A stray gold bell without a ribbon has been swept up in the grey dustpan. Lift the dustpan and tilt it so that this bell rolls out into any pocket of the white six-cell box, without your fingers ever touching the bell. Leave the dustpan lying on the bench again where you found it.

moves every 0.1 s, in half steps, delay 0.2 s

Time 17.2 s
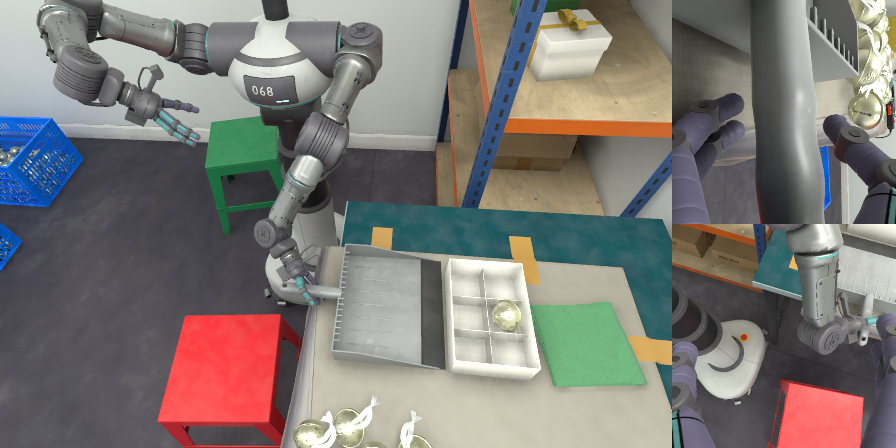C553 R431604388573567511523490403083t500450596i508549597m492549597e376574434 L477684343550544425486419443042t500527596i508474597m492474597e485623395

L500482530t500512500i500488500m500488500
L499474538t500511500i500488500m500488500e494458497
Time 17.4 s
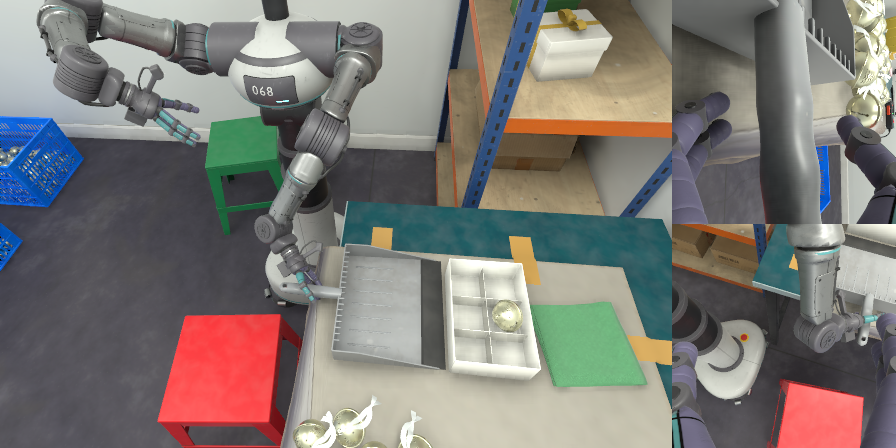C553 R431604388573567511523490403083t500450596i508549597m492549597e376574434 L477683345550544425486419443056t500534596i508467597m492467597e486621394

L496458546t500511500i500489500m500489500e492450497
L493444551t500507500
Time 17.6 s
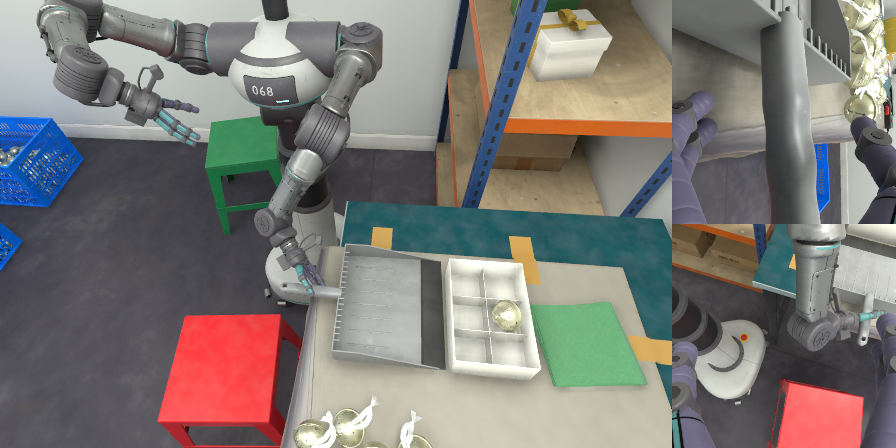C553 R431604388573567511523490403083t500450596i508549597m492549597e376574434 L477681348550544425486419443070t500541596i508460597m492460597e486618394

L491434553
L491432551
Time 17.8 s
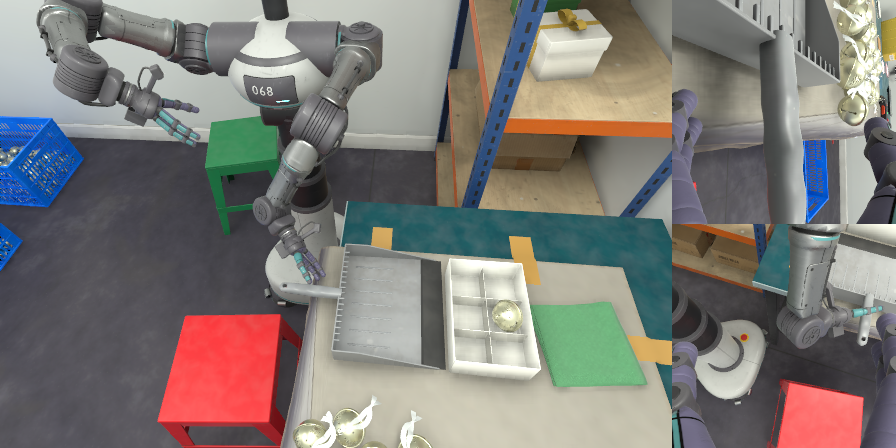C553 R431604388573567511523490403083t500450596i508549597m492549597e376573434 L476676354550544425486419443083t500548596i508452597m492452597e485612393

L494446540
L497466524
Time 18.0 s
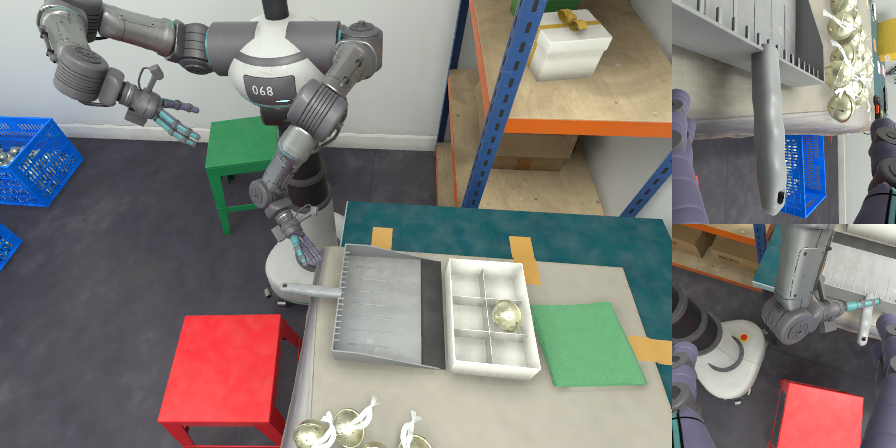C553 R431604388573567511523490403083t500450596i508549597m492549597e376573434 L475668359549544425486419443083t500550596i508450597m492450597e485605393

L498484512
L499494504
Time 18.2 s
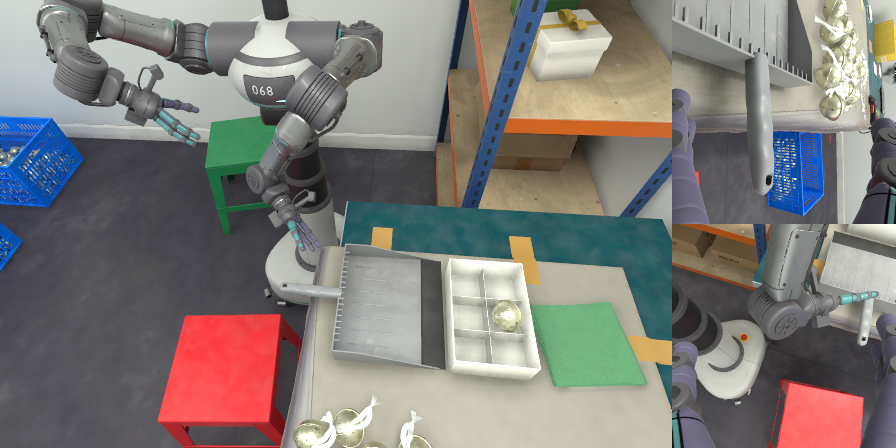C553 R431604389573567511523490403083t500450596i508549597m492549597e376573434 L475663363550544425486419443083t500550596i508450597m492450597e486599394

hold
hold
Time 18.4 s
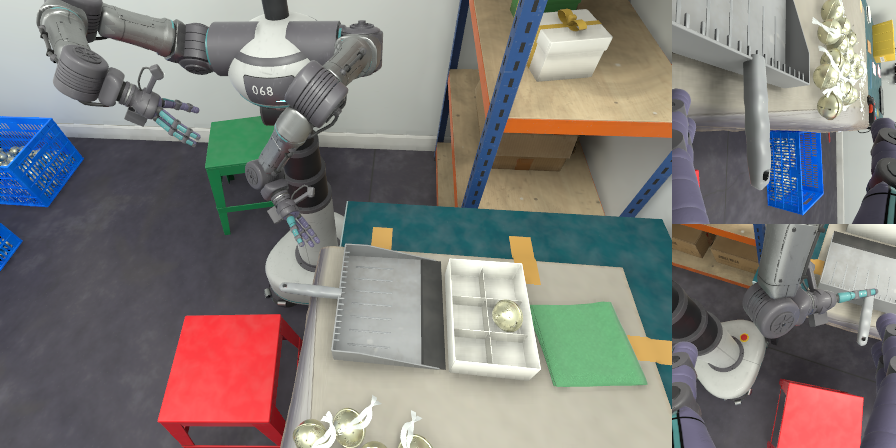C553 R431604388573567511523490403083t500450596i508549597m492549597e376573434 L474662364550544425486419443083t500550596i508450597m492451597e486598394

hold
hold
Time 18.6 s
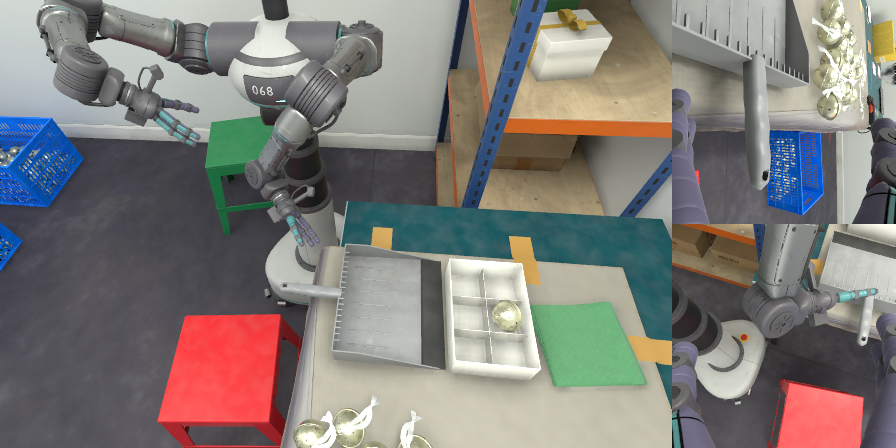C553 R431604388573567511523490403083t500450596i508549597m492549597e376573434 L474662364550544425486419443083t500550596i508450597m492451597e486598394

hold
hold
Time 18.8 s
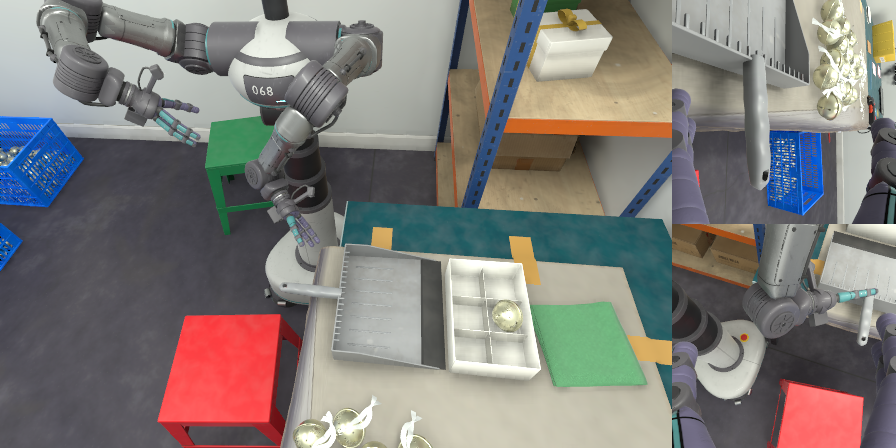C553 R431604388573567511523490403083t500450596i508549597m492549597e376573434 L474662364550544425486419443083t500550596i508450597m492451597e486598394

hold
hold
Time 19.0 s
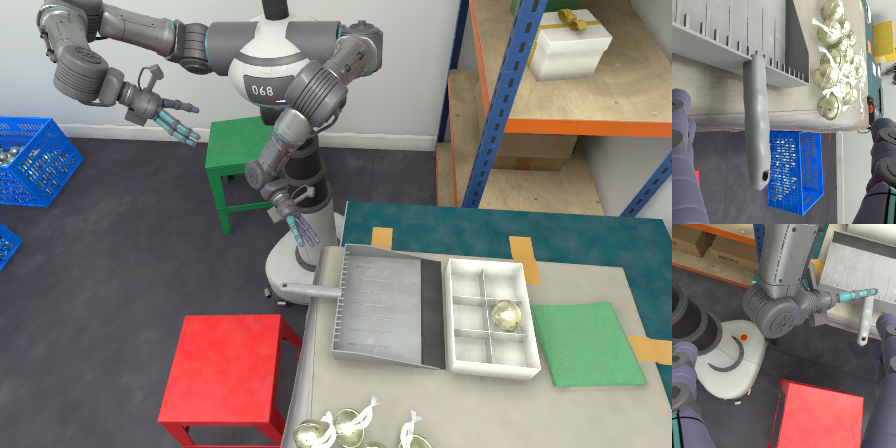C553 R431604388573567511523490403083t500450596i508549597m492549597e376573434 L474662364550544425486419443083t500550596i508450597m492451597e486598394

hold
hold
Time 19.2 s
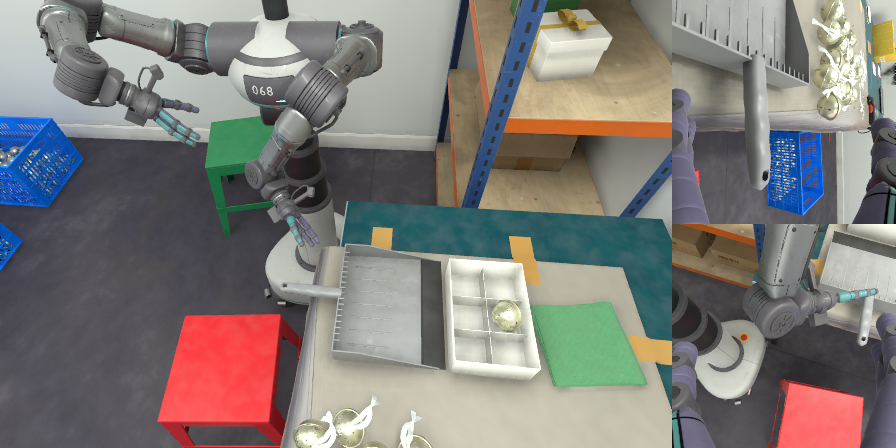C553 R431604388573567511523490403083t500450596i508549597m492549597e376573434 L474662364550544425486419443083t500550596i508450597m492451597e486598394

done
